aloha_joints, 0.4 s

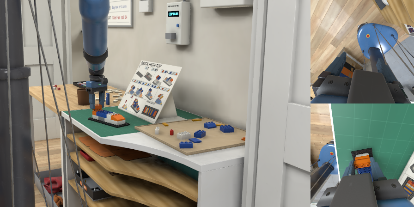R joints -34 41 45 0 -86 -37, 560 108 69, -1 0 -100, 94 -33 -1, 46. L joints 10 -48 143 0 -100 -10, 134 225 100, -9 -1 -100, 0 -100 1, 94. Torso joints 697. Base. Camera -1000 -957 451, 88 42 -19, 43 -90 1
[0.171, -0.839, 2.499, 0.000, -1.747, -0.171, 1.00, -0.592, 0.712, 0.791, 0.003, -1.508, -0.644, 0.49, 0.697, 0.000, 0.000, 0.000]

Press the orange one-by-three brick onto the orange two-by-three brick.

[0.172, -0.838, 2.498, 0.000, -1.748, -0.172, 1.00, -0.592, 0.718, 0.763, 0.004, -1.484, -0.644, 0.39, 0.697, 0.000, 0.000, 0.000]
